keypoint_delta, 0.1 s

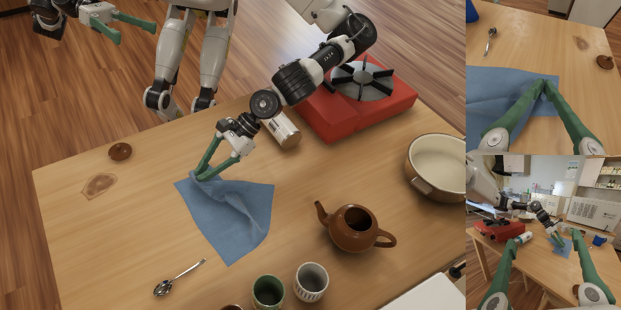R -264 563 886, 84 7 -54, -50 -30 -81, 124. L -82 781 570, -66 66 -37, -49 -1 87, 2. Camera 1559, 0 78 63, 100 0 0

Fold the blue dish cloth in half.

R500500500500500500500500500 L491510496496497502500496494
